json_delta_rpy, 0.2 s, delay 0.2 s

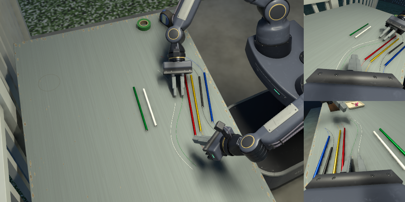R 572 -70 15, 32 75 -57, 92 -39 0, 18. L 637 174 74, 38 -72 -57, -88 -47 0, 0. Camera 1057 715 1196, -25 -54 -80, -90 44 -2

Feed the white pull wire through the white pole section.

{"right": {"position": {"x": 8.8, "y": 23.9, "z": 0.0}, "rotation": {"roll": 0.1, "pitch": -0.1, "yaw": -0.5}}, "left": {"position": {"x": 0.1, "y": 0.0, "z": 0.0}, "grip": 0.03}}
